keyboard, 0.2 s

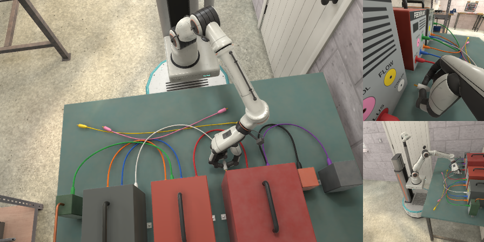R 104 1185 288, 4 85 -52, -100 0 -8, 2, tips 25 49 154, 26 81 156, 9 64 89, -15 61 80, -31 59 72. Base. Camera 2021, -7 92 40, 100 7 0

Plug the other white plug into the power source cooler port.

> d10 f3 s4 e1 x1
